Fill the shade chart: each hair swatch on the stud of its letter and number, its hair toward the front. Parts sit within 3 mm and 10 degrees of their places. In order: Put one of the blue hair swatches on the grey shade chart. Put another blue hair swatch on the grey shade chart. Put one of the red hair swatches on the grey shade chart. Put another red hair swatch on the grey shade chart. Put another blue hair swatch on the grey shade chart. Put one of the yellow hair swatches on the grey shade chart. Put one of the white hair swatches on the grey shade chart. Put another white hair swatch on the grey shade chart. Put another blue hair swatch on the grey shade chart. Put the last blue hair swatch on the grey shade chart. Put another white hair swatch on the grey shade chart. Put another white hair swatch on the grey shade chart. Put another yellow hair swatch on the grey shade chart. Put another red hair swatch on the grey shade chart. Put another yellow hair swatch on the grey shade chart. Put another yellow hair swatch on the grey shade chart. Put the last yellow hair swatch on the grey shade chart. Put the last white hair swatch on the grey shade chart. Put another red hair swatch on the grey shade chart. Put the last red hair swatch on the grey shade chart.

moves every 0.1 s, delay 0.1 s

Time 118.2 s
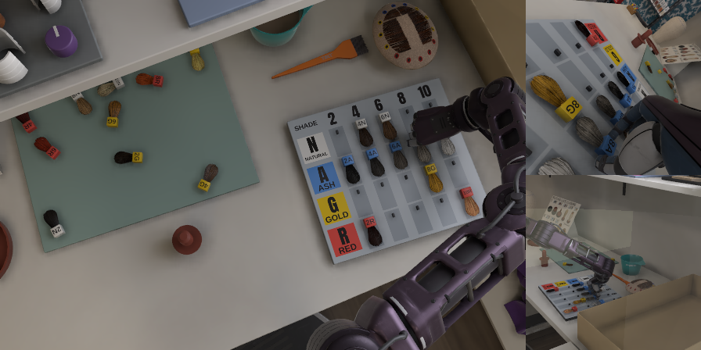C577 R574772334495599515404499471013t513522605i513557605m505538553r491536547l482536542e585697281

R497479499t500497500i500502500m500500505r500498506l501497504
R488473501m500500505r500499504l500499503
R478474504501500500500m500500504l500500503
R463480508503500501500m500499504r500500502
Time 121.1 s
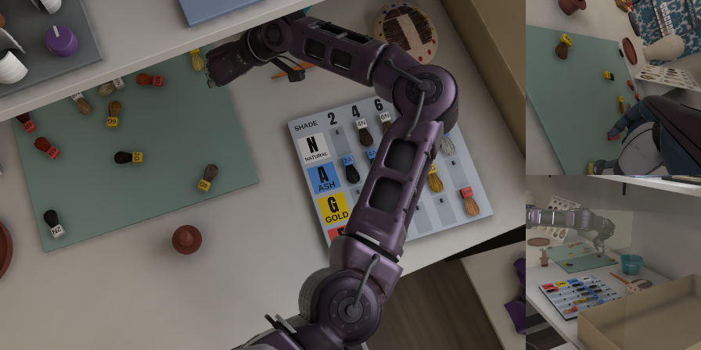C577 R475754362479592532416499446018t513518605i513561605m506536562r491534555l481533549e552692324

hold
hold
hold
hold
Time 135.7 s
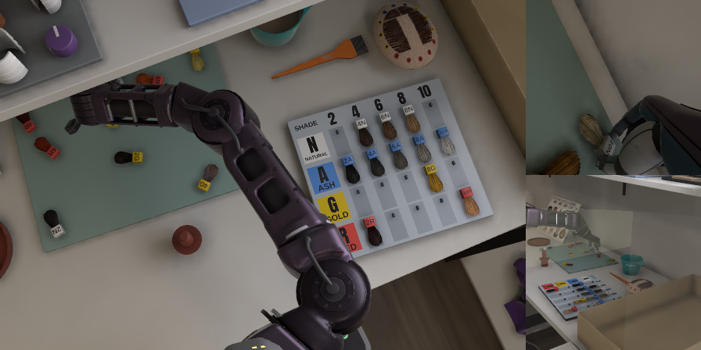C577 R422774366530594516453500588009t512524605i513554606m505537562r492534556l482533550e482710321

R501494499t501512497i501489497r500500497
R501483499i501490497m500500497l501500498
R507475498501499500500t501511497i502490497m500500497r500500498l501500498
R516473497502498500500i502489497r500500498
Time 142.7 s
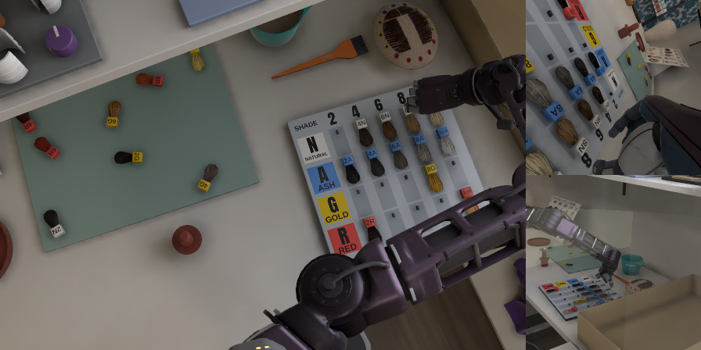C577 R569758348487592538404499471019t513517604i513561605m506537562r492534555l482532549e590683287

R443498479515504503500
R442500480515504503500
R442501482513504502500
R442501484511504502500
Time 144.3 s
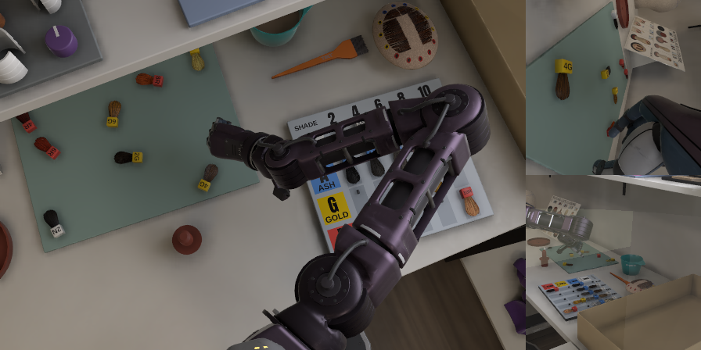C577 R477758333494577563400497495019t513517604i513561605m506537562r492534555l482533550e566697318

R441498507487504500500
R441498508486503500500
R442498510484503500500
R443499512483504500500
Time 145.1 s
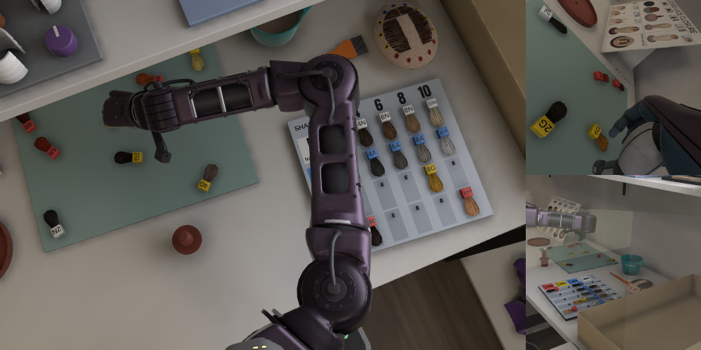C577 R430759341501597525400499506019t513517604i513561605m506537562r492534555l482533550e521703332

R473521509494502500500
R485521505497501500500
R495514502
hold
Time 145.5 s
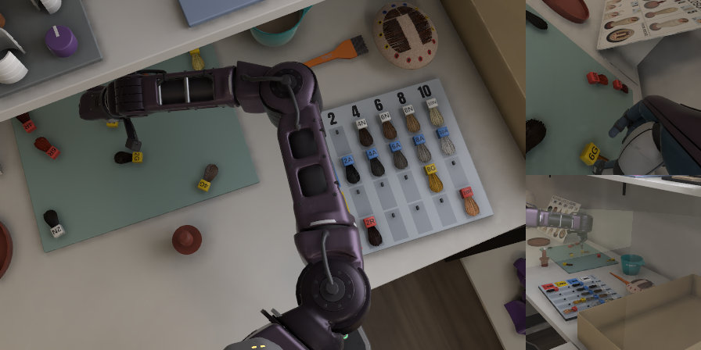C577 R420767344502599516400500508019t513517604i513561605m506537562r492534555l482533550e507707331

R501501499
hold
hold
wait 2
R501499499
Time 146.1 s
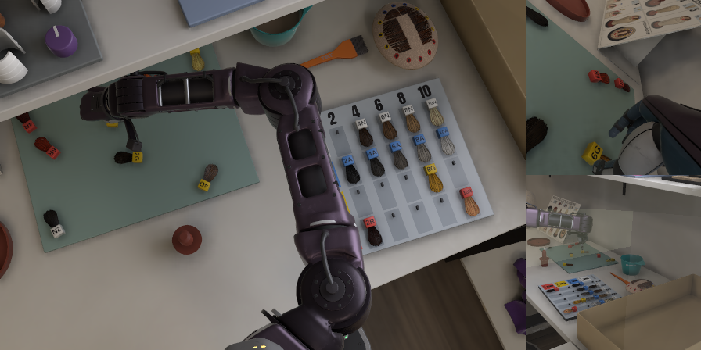C577 R420768344501599516400500508019t513517604i513561605m506537562r492534555l482533550e507708330

R502499499
hold
hold
hold
R501505499501499500500
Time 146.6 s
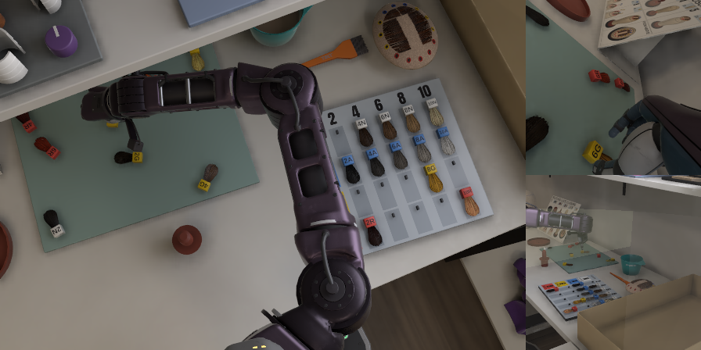C577 R420768344501599517400500508019t513517604i513561605m506537562r492534555l482533550e507708331

R501511499
R501513499
R501512499500499500500t500505500i500495500
R501509499
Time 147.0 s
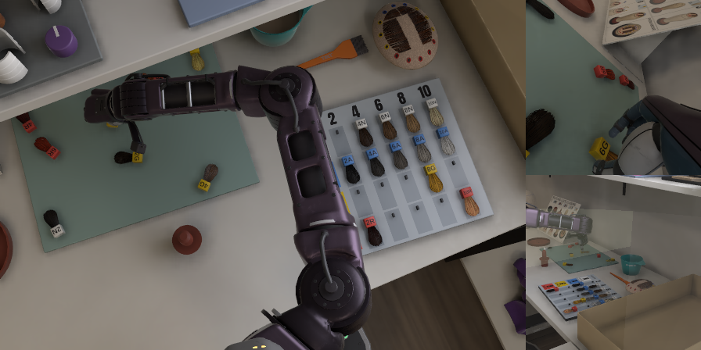C577 R421772344501598517400500507019t513517604i513561605m506537562r492534555l482533550e507709330

R500506499
Rt500504500i500495500
Rt500504500i500495500
Ri500495500
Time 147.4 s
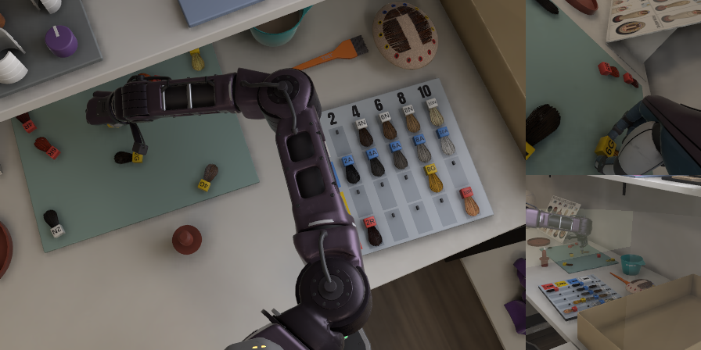C577 R421774344501599517400500506010t513523604i513555606m506537562r492534555l482533550e507711330

Rt499500500i500499500
Rt500504499i500495498
Rt500509498i501490497m500500498r500500498l500500498
Rt501512496i501488496m500500497
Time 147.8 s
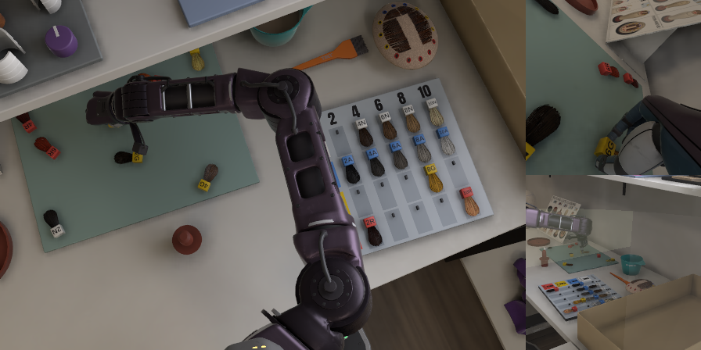C577 R421774344501599517400500506009t513524605i513553605m506537562r492534555l482533550e507711330

R501494499r500500497l501500498
R501484499t501513496i502489496m500500497l501501498
R506475498499502500500t501512497m500500497r500500498
R516473497497504499500r500500498l500500498
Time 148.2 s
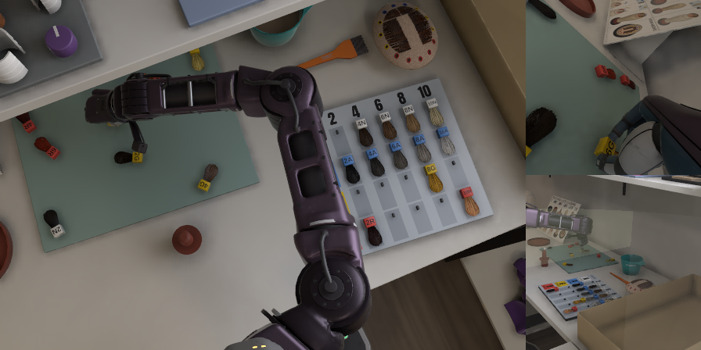C577 R421770344501599517400500506007t513525604i513552605m506537558r492534552l483533547e507710330

R527477497494508498500m500500497r500500498l500500498
R536483496491512497500e533487504
R540489496489515496500m500500498r499500498l500500498e531487503
R539494496489516495500m500500498r499500498e530490501
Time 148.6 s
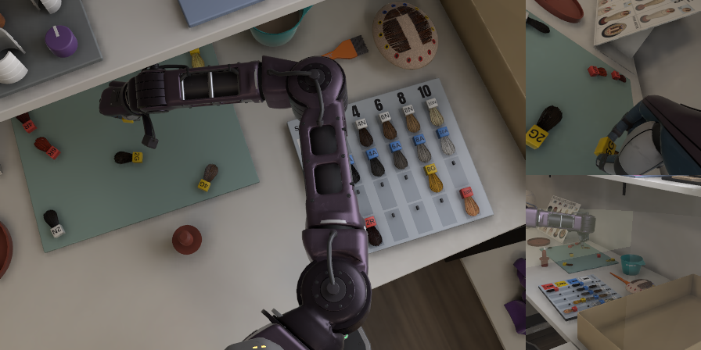C577 R433762343505600508402504519007t513525604i513552605m506537555r492533550l482533545e517705332

R537498496489517495500e529496499
R535499496489517495500e526497498
R534500496489517495500m500501499r500501499l500501499
R533500496490518495500
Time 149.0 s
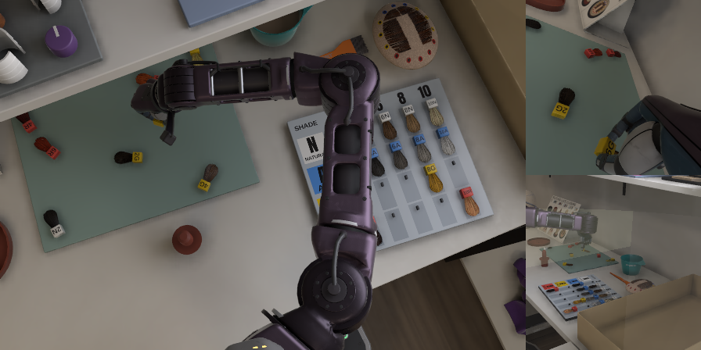C577 R448761341511599490409514540007t513525604i513552605m506537554r491533549l482533544e529702332

R534500495490518495500
R534499495491518495500
R534499495491518495500
R534500495492518494500
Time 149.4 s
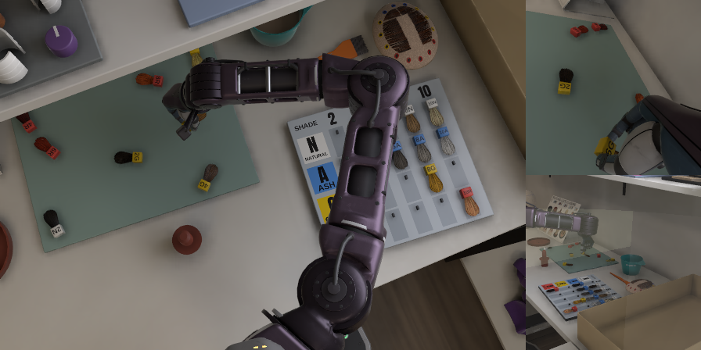C577 R462761339513596474423526559008t513525604i513552605m506538553r492534548l482534543e539701330

R534500494492518494500r500501499l500501499
R534500493493519494500
R534500493493519494500
R534500494494519493500
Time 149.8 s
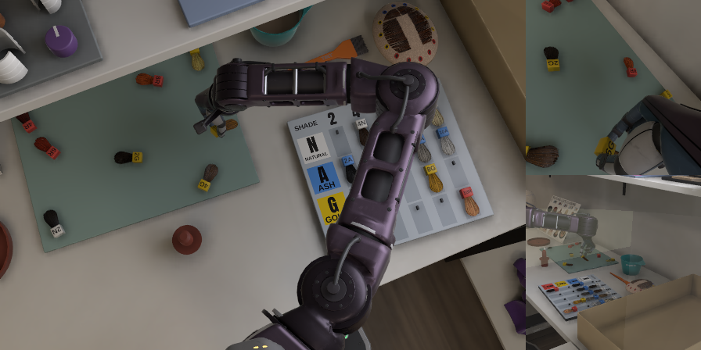C577 R476761337511591461443538573008t513525604i513552605m506538553r492535547l482535542e549699327

R534500493495519493500
R534500493495519493500
R534500493495519494500
R534500492496519493500
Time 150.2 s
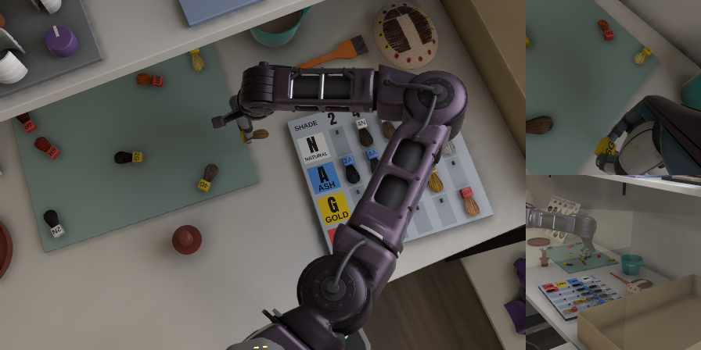C577 R490761334507587451468548582008t513525604i513552605m506538553r492535547l482535542e558697323

R534500492497518493500
R534500492497519493500
R534500493498519492500
R533500492499519492500
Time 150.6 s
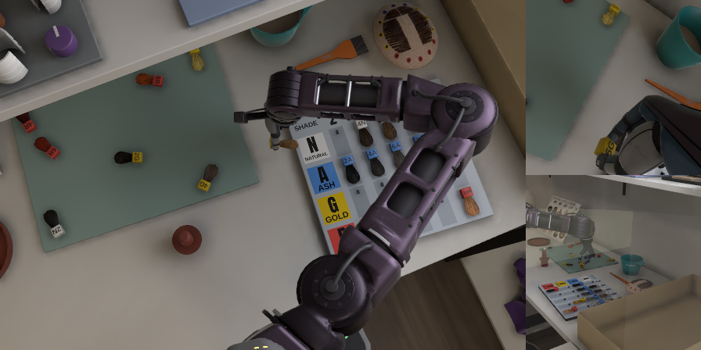C577 R504761331501584446496554584008t513525604i513552605m506538553r492535547l482535542e567695317

R533500492499519492500
R533500492499519492500
R533500492500519492500
R532499492501519491500
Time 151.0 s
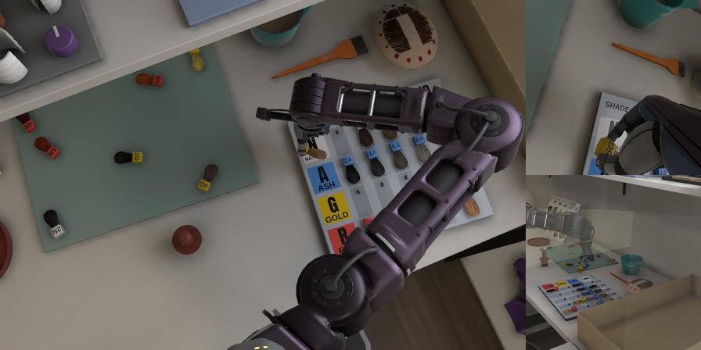C577 R517761328495584446524553581008t513525604i513552605m506538553r492535547l482535542e574692311

R531499492502519491500e510485487
R531499492502518491500e510482487
R531500492503518491500e506481489
R530499492504518491500e504480490
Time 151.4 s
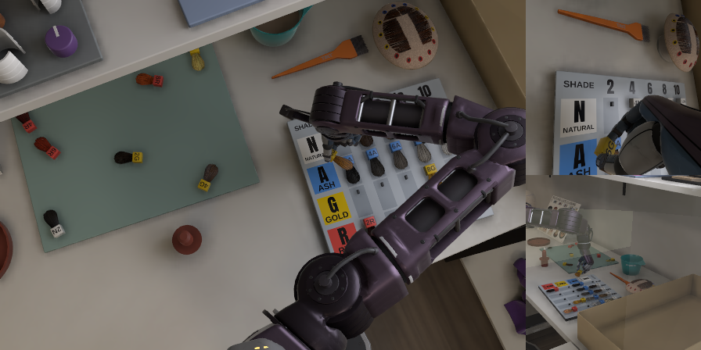C577 R530761325492586450551547572008t513525604i513552605m506538553r492535547l482535542e579686305

R529499492504518490500e503479492
R529499492505518490500t502513496i501489497r500501500e499479494
R528499492506517490500e498478495
R528499492506517490500e495477497
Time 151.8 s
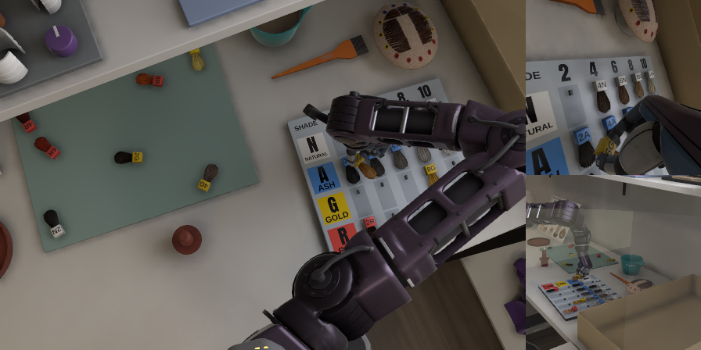C577 R543761322492590458573534559008t513525604i513553605m506538553r492535547l482535542e581678301

R526499492507517490500e493478499
R525500492508517490500e490480502
R525500492508516489500e489482504
R525500492508515489500e488484506
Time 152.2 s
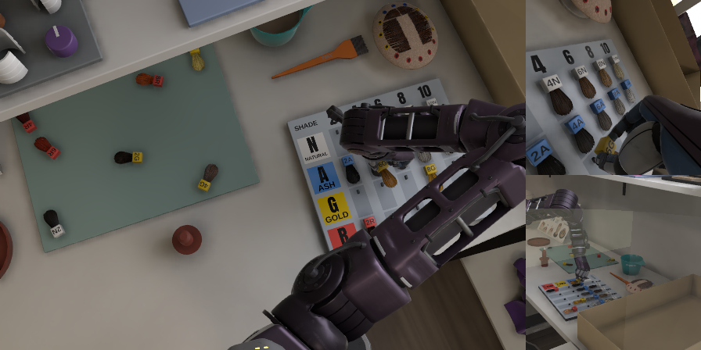C577 R554761319496595469589518542007t514525604i513553605m506538553r492536547l482535542e578669300

R526503492508513490500t500511497e487487508
R527508492508511491500e492493507
R524514494506508493500e497504507
R515519496504505497500e499514508
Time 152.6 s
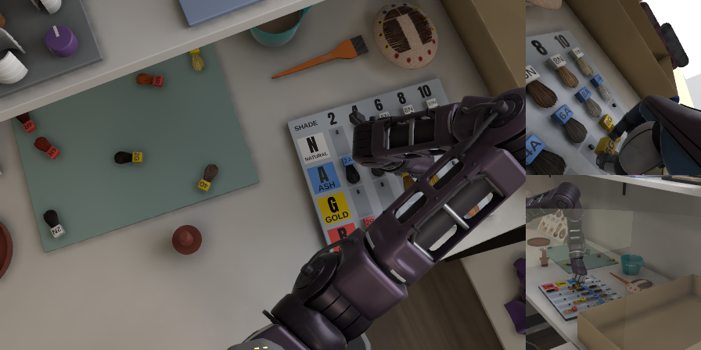C577 R565764316504598480596502527007t513525604i513553605m506538553r492536547l482535542e574664303

R507518498
hold
R499502499500500499500
hold
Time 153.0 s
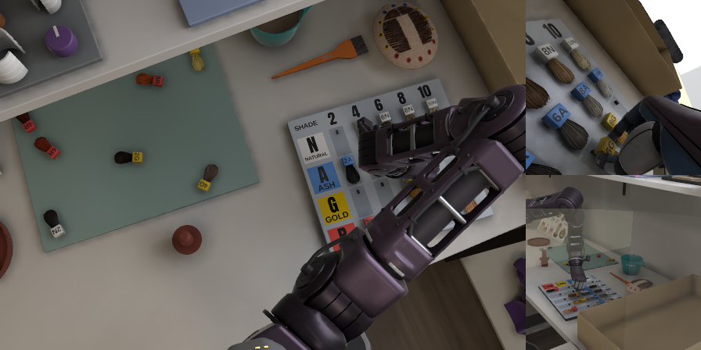C577 R568769316505598482597500524007t513525604i513553605m506538553r492536547l482535542e574668305

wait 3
R499500500
R498500501
hold
hold
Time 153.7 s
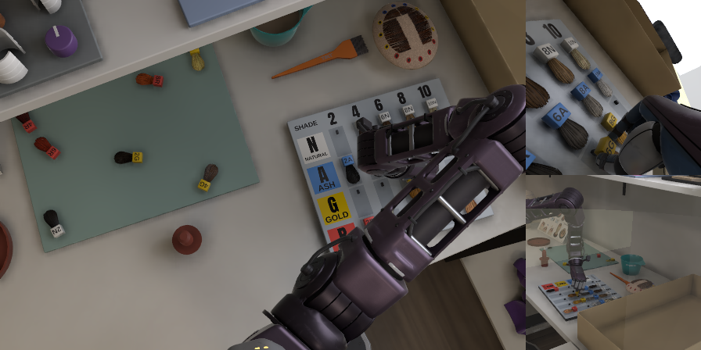C577 R568769316505598482597499524007t513525604i513553605m506538553r492536547l482535542e573668306

hold
R497501499499498499500
R496502500498497498500
R496503500499497497500
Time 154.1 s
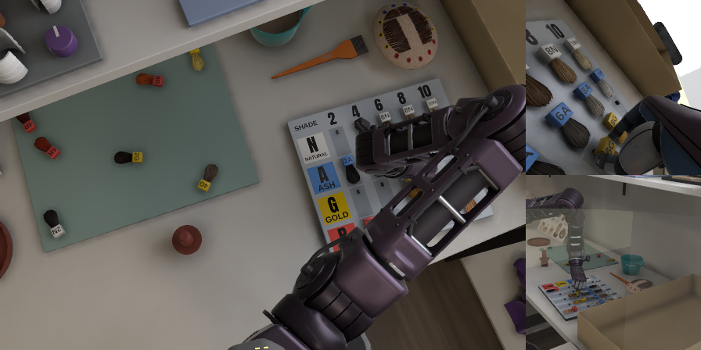C577 R567770316506598481597499526007t513525604i513553605m506538553r492536547l482535542e573669306

R497503500499498498500
R498503500
R499503500
R499504499
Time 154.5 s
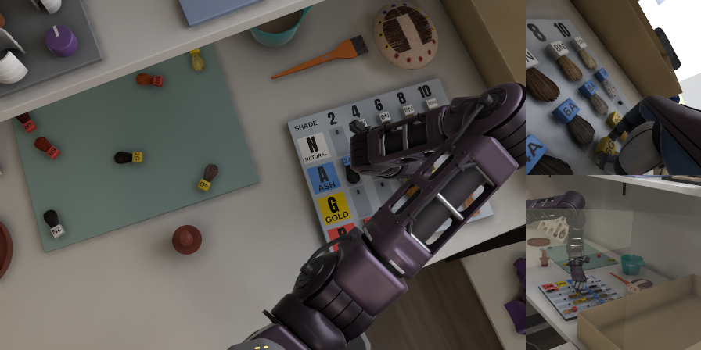C577 R567771316509598480596497528007t513525604i513553605m506538553r492536547l482535542e573672308

R499505499
hold
hold
hold
Rt500506499i501494499
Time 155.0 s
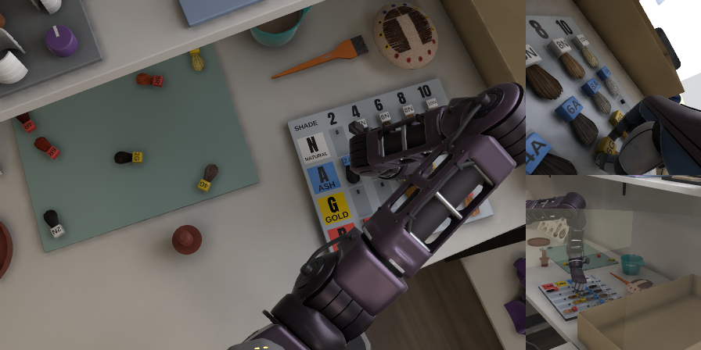C577 R567772316509598480596497528008t513525604i513554606m506538553r492536547l482535542e573673308

Rt499500500i500499500
Rt500498500i500502500
R499499499t500496500i500504500
Rt500493500i500508500m500500502r500500501l500500501
R499497500t500493500m500500503r500497503l501498504
R499489500t500496500i500504499m500500505r500498505l500499503
R498479500t500499500m499500505r500499503l501498505e497479494
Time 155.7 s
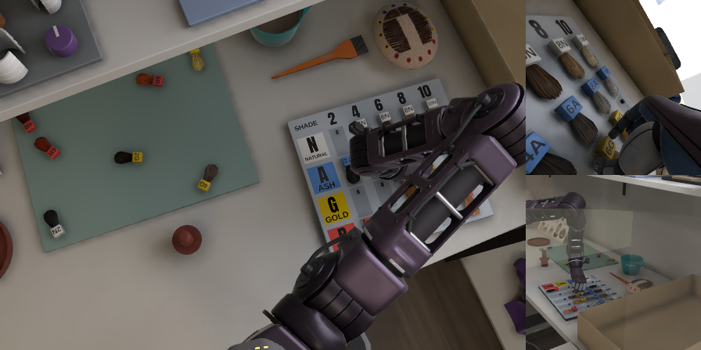C577 R567772316509598480596497528018t512519604i513560606m506538554r492535548l482535543e573673308

R494472503501500502500m499500505r500500502e494471491
R487470508500500505500m500499504r500500502l500499503e491467491
R476474516501500510500m500499503e491472491
R468480522501499514500r500500502l500500502e496482492
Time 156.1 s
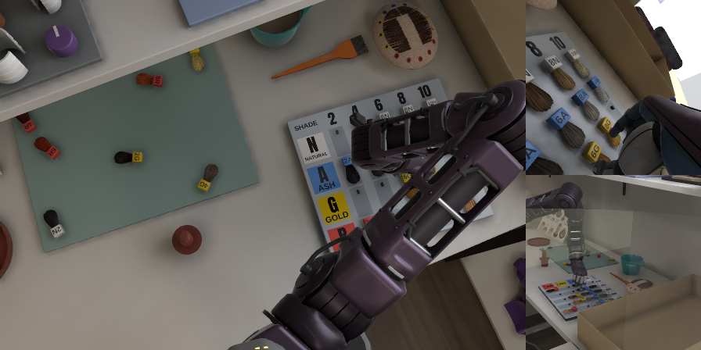C577 R564762317506598481596500528019t512518604i513562605m505537560r492534552l482533548e571662305

R464488525502499518500m500500501r500500502
R463493525503499520500e509503492
R463498522503499520500r500500502e511510495
R462499522504498520500
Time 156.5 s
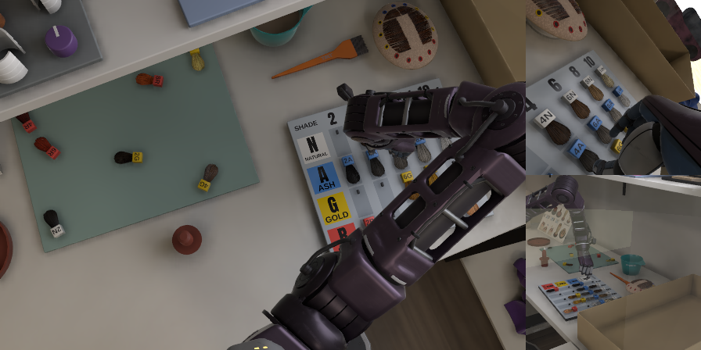C577 R550756327484597483593521529019t512518604i513562605m505537562r492534554l482533550e571658302

R460500523506497520500
R456501523507496519500
R453501524508496517500
R449501524510495516500
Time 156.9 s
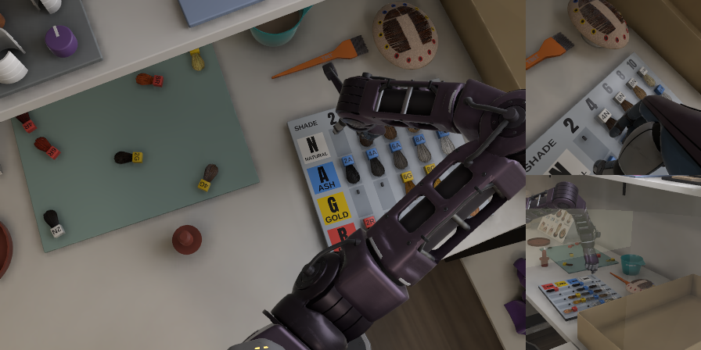C577 R533756337459590489583543535019t512518604i513562605m505537562r492534556l482533550e574664302

R447501523512493513500
R445500523513492511500
R445500522515491507500
R445500521516490504500
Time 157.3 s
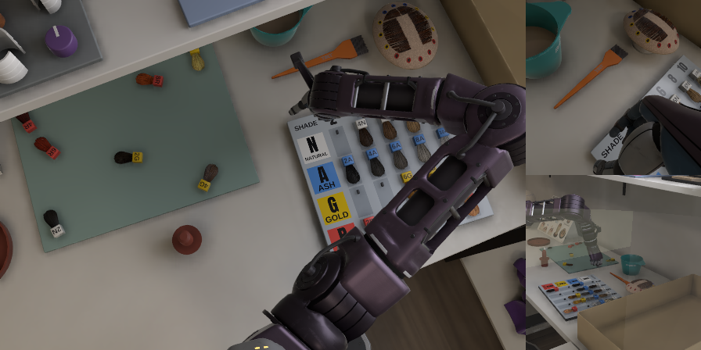C577 R512756347443582497570551549019t512518604i513562605m505537562r492534556l482533550e573676309

R445500518516489501500
R447500517516488499500
R450500515516487497500
R453500513515486495500
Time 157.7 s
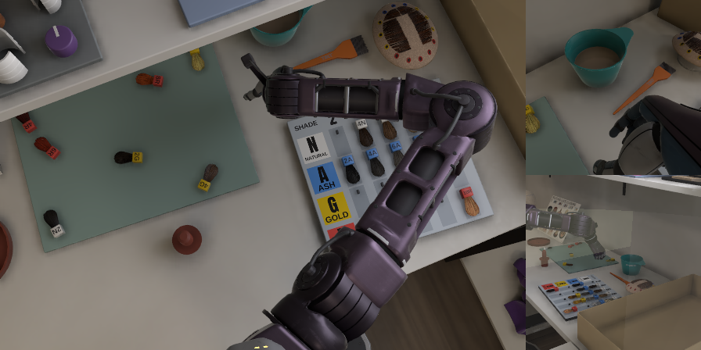C577 R490756355441580504560541569019t512518604i513562605m505537562r492534556l482533550e565696318

R457500511513486493500
R459500510512485491500e465528511
R460500509511485490500e464516512
R460500508510485490500e464507512
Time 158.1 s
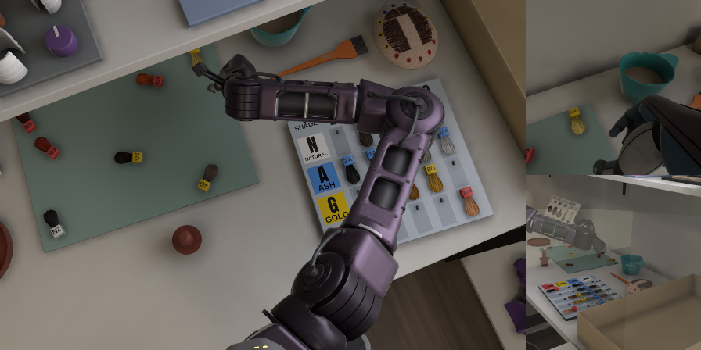C577 R473756360447584507546522586019t512518604i513562605m505537562r492534556l482533550e552713323

R460503508508485490500e463503511
R459506508507485489500e461501510
R458512508506486490500e459505507
R461518507504488491500
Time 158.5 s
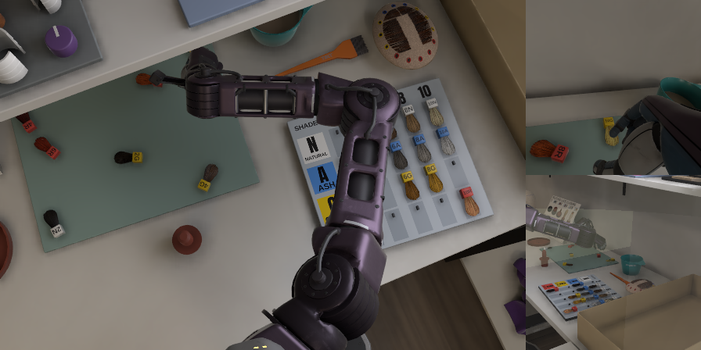C577 R457758364458591507529506596019t512518604i513562605m505537562r492534556l482533550e536715328

R472523504502492494500
R485523501501496497500
R495515499
hold
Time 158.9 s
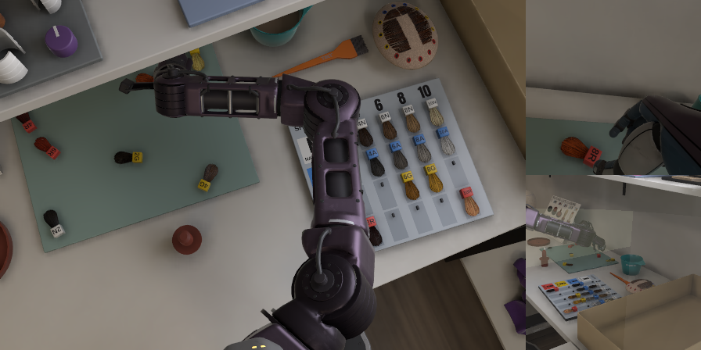C577 R445766366466594506517500599019t512518604i513562605m505537562r492534556l482533550e523719328

R500500499
R500500499
hold
R500502499
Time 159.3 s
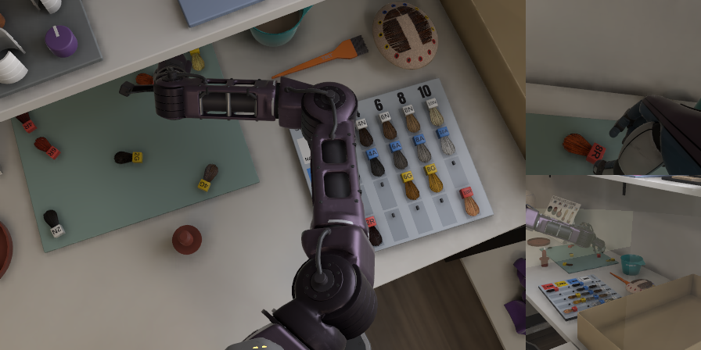C577 R445768366466594506517500599019t512518604i513562605m505537562r492534556l482533550e523720328

R498507499
R497512500500499500500
R496513500
R497511500t500505500i500497500
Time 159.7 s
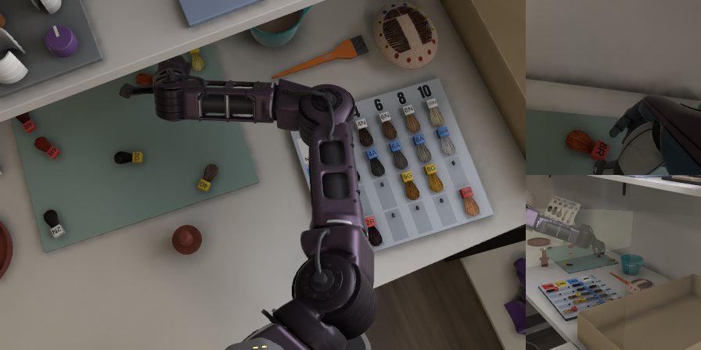C577 R444771367466594505516500599019t512518604i513562605m505537562r492534556l482533550e522721328

R497507499501500500500
hold
R500501499t500504500i500497500
R500500499t500504500i500497500
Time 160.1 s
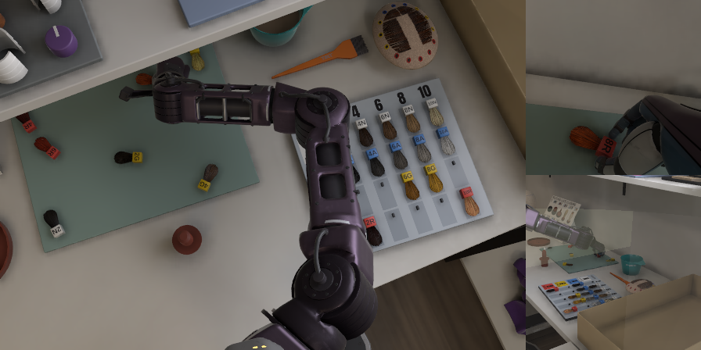C577 R443774367466594506516500599013t513522604i513559605m505537562r492534556l482533550e520723327

hold
Rt500503500i500497500
Rt500504500i500497500
Rt500502500
Rt500503499
Rt501507497i501493498m500500498r500500498l500500498
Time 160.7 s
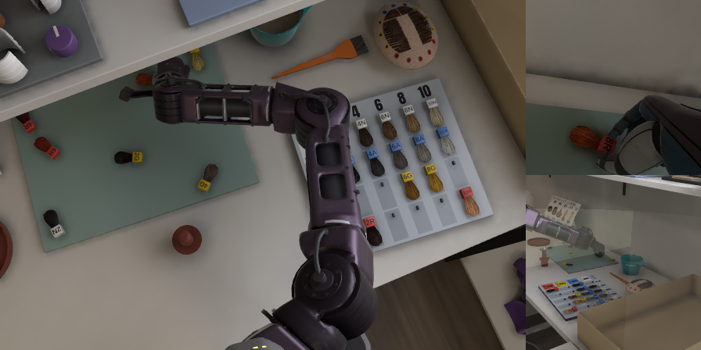C577 R443774367466594506516500599008t513526605i513556605m505537562r492534556l482533550e520723327

Rt501511496i501489497m500500497l501500498
R501499498r500500497
Rm500500497l501500498
Rr500500498
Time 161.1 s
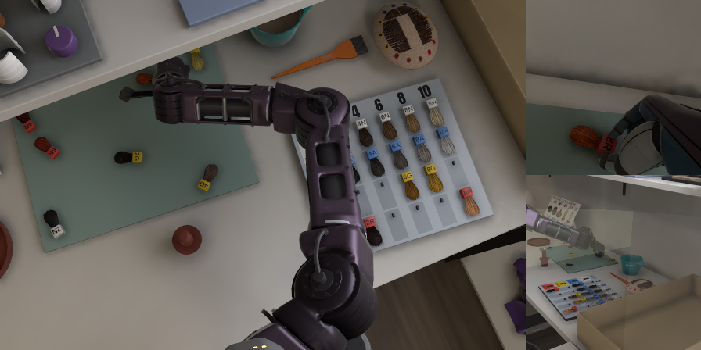C577 R443774367466594506516500599006t513527604i513555605m505537559r492534554l483533548e521723327

Ri502490497m500500497r500500498l500500498
Rr500500498l500500498
R500498499
R500489499m500500498r500500498l500500498
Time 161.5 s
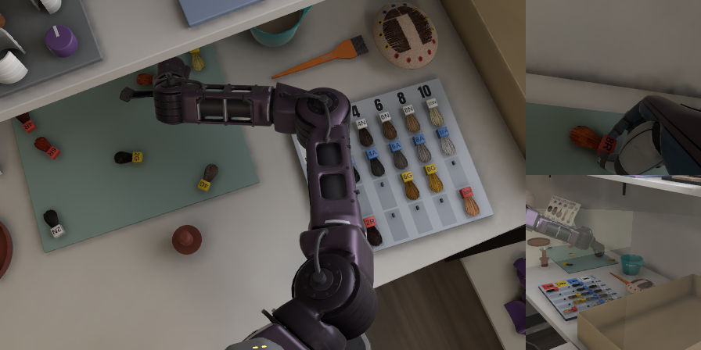C577 R443774367466594506516500599006t513527604i513555605m506537556r492533551l483533546e521723327

R501479498
R507474492500498500500
R514475484500496500500m500501498r500501498l500501499
R524480475500492500500e532483503
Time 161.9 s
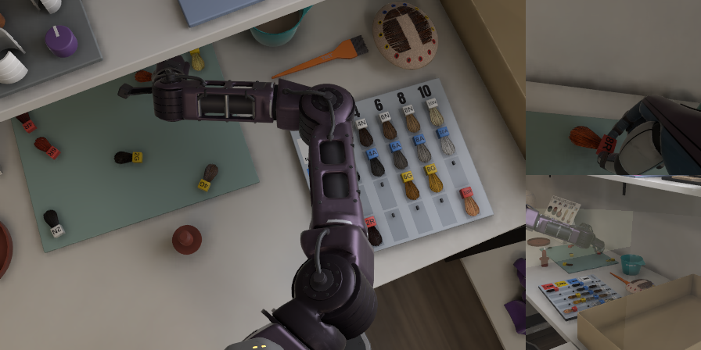C577 R444768366466594506515500599006t513527604i513555605m506537555r492533549l482533544e523721328

R532485467500489499500
R537491463500485499500
R539496463500482500500i501490497r499501499l500501499
R540498464500479500500
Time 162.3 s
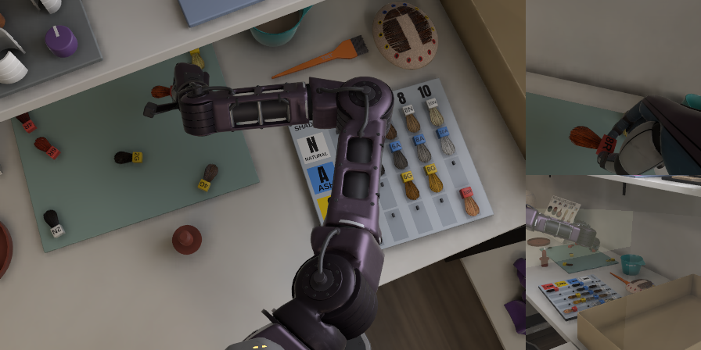C577 R456761354466594502501499600006t513527604i513555605m506538553r492534548l482534544e539714328

R540499466499479500500
R540500467499479500500
R541501469499479500500
R541500471500480500500
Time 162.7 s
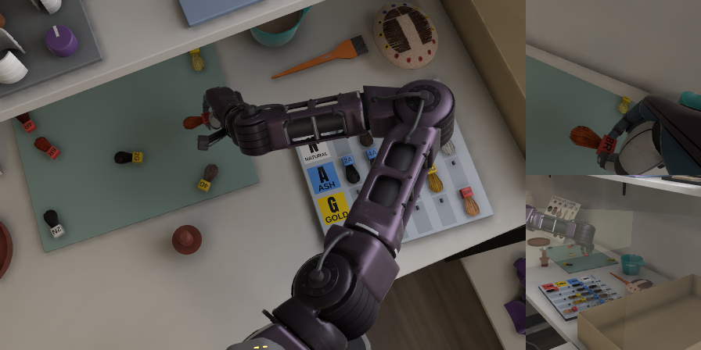C577 R472761340467594492473498596006t513527604i513555605m506538553r491535547l482535543e559703322

R542500472500480500500
R542500473500479500500
R543500474499479500500
R544500476499479500500
